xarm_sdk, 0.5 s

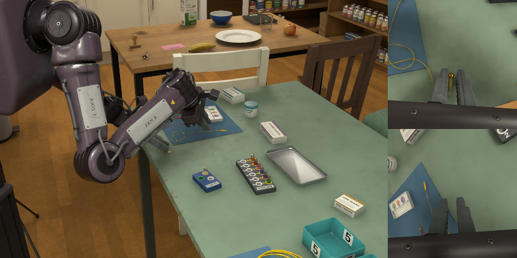R 393 -444 101, 50 -27 -82, -87 -10 -49, 12. L 358 -316 24, 24 -73 -64, -95 -32 0, 12. Camera -760 -753 731, 84 26 -48, 28 -96 -2
right.set_servo_cartesian([393.2, -443.6, 101.0, -149.4, -16.5, -93.1])
right.set_gripper_position(93)
left.set_servo_cartesian([357.7, -315.8, 23.9, 179.7, -50.4, -71.4])
left.set_gripper_position(89)

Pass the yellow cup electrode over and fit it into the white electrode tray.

right.set_servo_cartesian([393.0, -443.5, 101.1, -149.4, -16.5, -93.1])
left.set_servo_cartesian([358.5, -317.7, 15.3, 180.0, -50.3, -70.9])
left.set_gripper_position(0)
